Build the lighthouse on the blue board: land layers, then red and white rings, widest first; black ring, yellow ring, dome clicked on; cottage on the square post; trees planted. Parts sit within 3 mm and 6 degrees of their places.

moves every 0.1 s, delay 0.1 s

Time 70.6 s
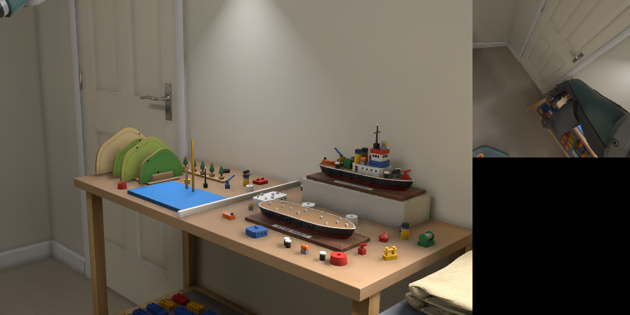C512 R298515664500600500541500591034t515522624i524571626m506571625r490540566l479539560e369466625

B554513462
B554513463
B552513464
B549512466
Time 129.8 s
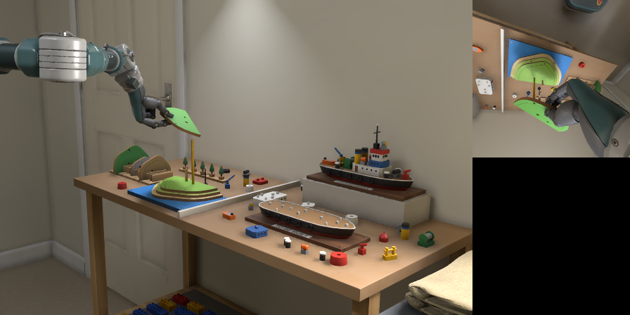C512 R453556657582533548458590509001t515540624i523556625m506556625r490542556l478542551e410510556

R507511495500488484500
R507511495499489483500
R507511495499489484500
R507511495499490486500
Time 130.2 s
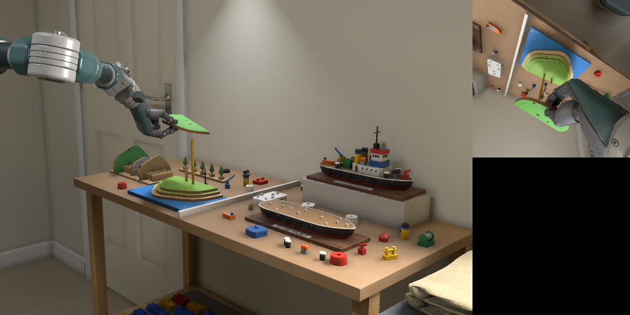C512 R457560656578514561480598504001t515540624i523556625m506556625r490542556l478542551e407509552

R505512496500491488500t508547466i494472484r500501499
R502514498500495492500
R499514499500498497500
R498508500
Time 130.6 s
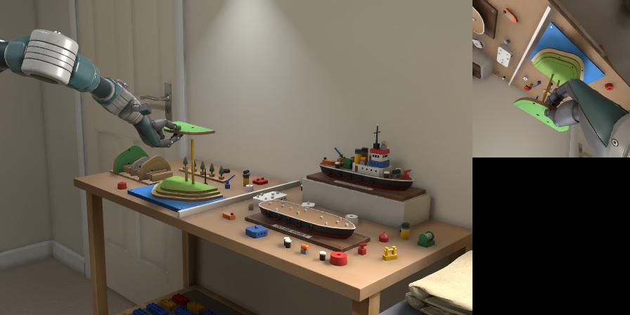C512 R459565655572501570496600502001t515540624i524556625m506556625r490543556l478542551e406509551

R498503500
hold
hold
hold
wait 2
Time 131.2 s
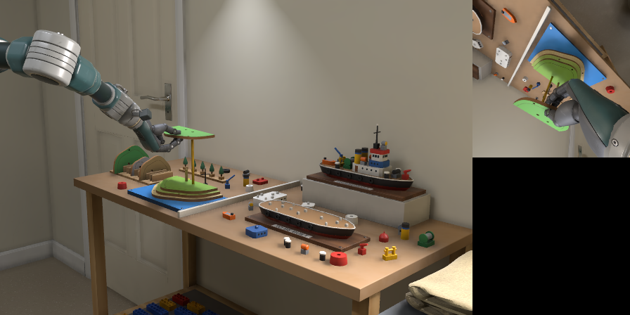C512 R459567655571501570496600502001t515540624i524556625m506556625r490543556l478542551e406509551

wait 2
R498503498498499499500
R498506496497499498500
R498509496
R498509499499500500500
R498509500498500501500
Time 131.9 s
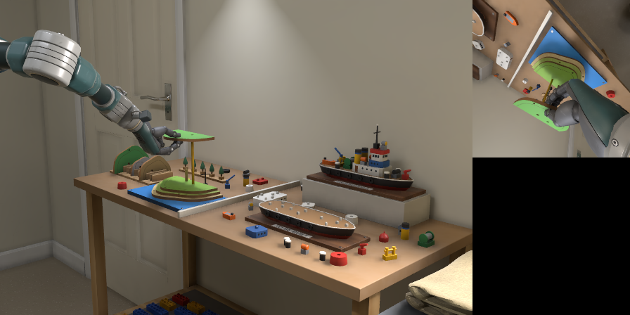C512 R459570654571502571498600499001t515540624i524556625m506556625r490543556l478542551e406509551

R499508500497500502500
R499505500498500502500
hold
R498499500
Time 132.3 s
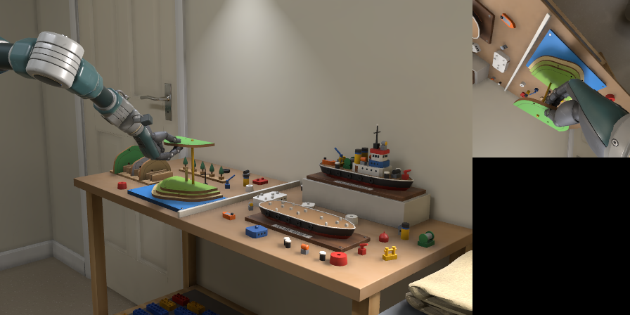C512 R459573654571506571496600496001t515540624i524556625m506556625r490543556l478542551e407510553

hold
Rt508545470i494474486m498476484
R499499500498500502500t506540477i495477488m498479487
R499499500496500504500t505533483i496481491m499482490
R500499500493501508500t503527488i496484493m498485492
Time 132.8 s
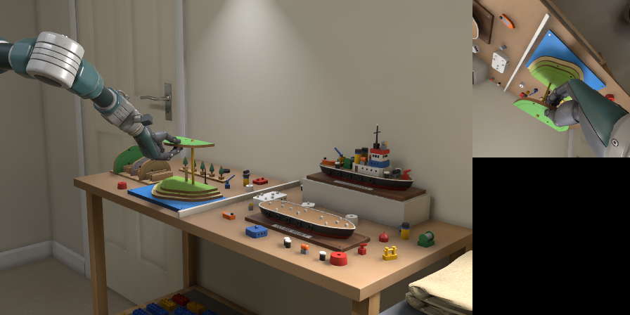C512 R459574654571507570494600495001t516540624i524556625m507556625r490543556l478542551e407510553

R500500500491501511500t503524490i498485494m499487493
R499503501489500513500t503522491i501486494m502490494
R499509501488500513500t502521492m503491495
R498514501489500512500t501519492
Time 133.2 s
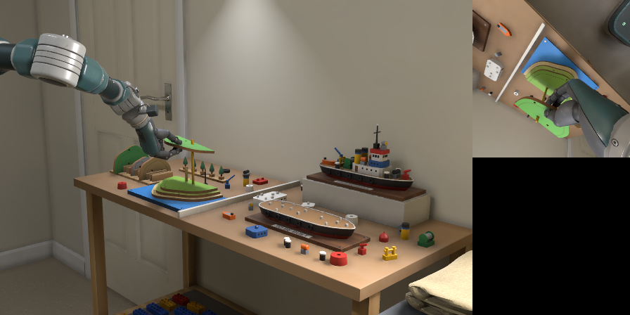C512 R459575654569526568481597483002t516538624i522556626m506555625r490543556l478542551e409511555

R499518501490500510500t501518493i498488495
R499523500493500507500i498489496
R498527500496500504500t502517494
R498525500498500502500
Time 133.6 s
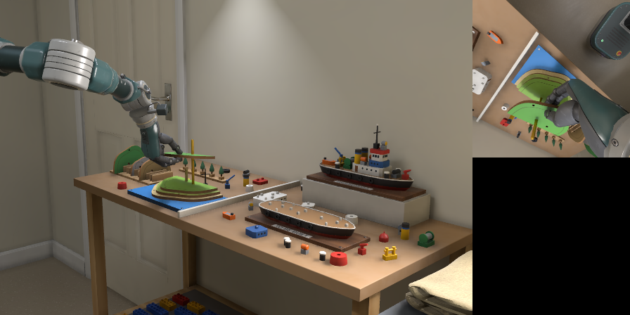C512 R459583655563544564468590470003t515538624i524555625m507557626r490543556l478542551e412514561

R498518500e505500507
Rt502516495i497490496e502499504
R498501500
hold
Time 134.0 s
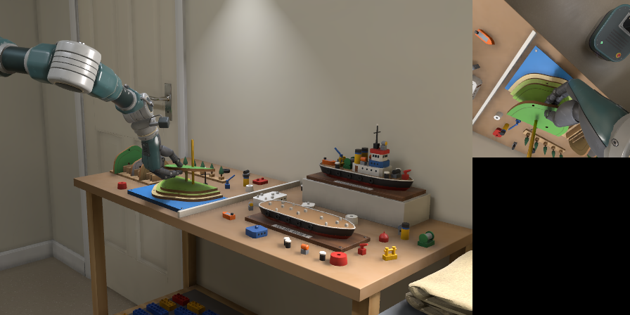C512 R459591655563546563466589468003t515538624i524556626m507557626r490543556l478542551e414514564

Rt503516494
hold
hold
R499502500499500501500
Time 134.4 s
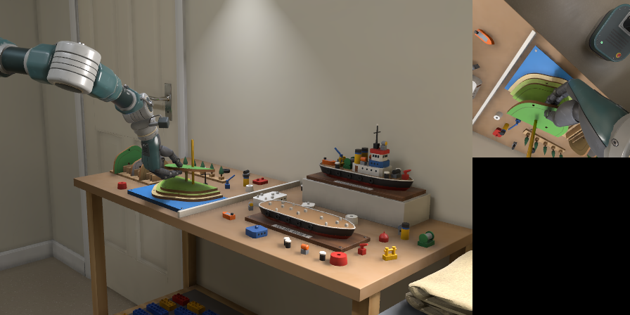C512 R459591655562546563466589468003t515538624i524556626m507557626r490543556l478542551e414515564

R499505500498500502500
R499511500495500505500
R500516500492500508500
R499515500492500508500
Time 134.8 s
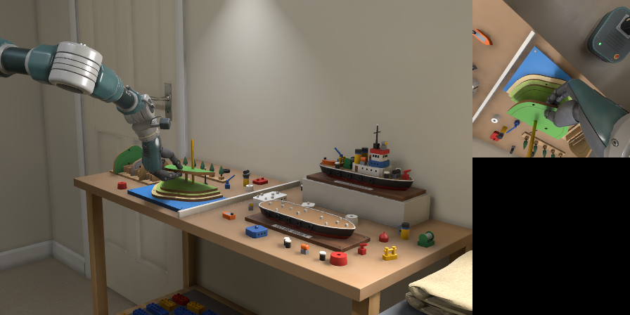C512 R459593655561550561464587466003t515538624i524556626m507557626r490543556l478542551e415515566

R499510500495500505500
R499505500t501515495i497487495
R498502499499500501500
hold
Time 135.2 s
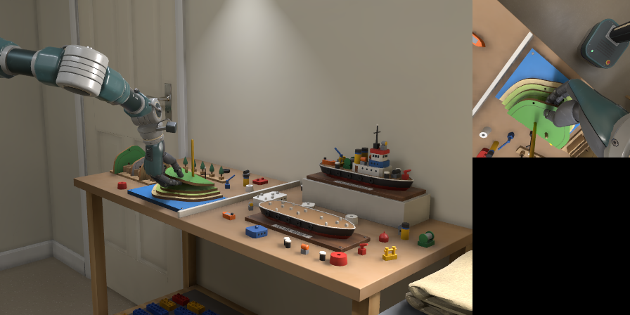C512 R459598655557559558457581460004t517538624i524558626m507556626r490543556l478542551e417517570

hold
hold
R500500500496500503500t500508498i499493498m499495498
R500500501494500505500t500501500i500499500m500499500
R500500501493500507500t500499500i500501500m500501500
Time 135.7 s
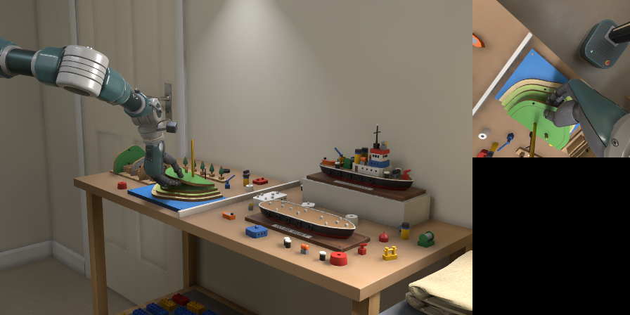C512 R459599655556561557456580458005t516537625i523558626m506556626r490543556l478542551e417517571

R499499501493500508500t500499499i500501499m500501499
R498497499494501506500t500498499i499501499m500502499
R496497497i499502499m500502499
R493496495499500501500t500492500i500507499m500508499r500499504l500499503
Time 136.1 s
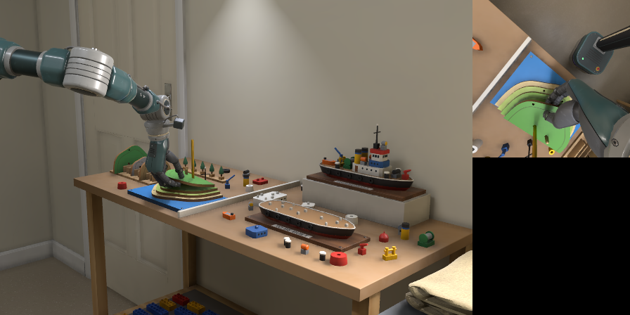C512 R459599655549571550449571451011t516534624i523561626m506559626r490543556l478542551e418518575

R492495494t499486500i501512499m500515499
R490493494t499489500i501509500m500514499r500498507l501498506
R487488496500502501500t499495500m500506500l500499503
R481477507500506503500m500499500r500501503
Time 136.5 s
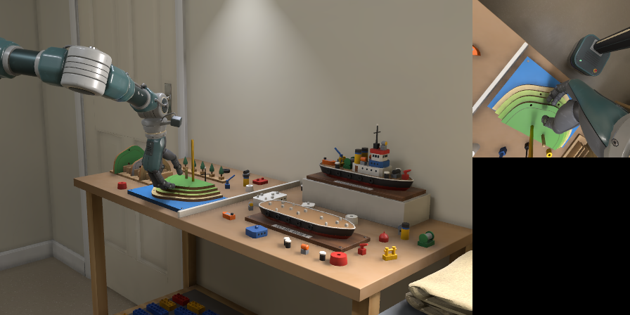C512 R456597652549572550448570450034t515523624i523571625m507573625r490541560l478540554e418517573

R475466520500510505500m500497501r500500502l500500502
R471459529500513507500i500499500r500500502
R471458531501514508500
R471461533501515509500r500499501l501500502e508494523
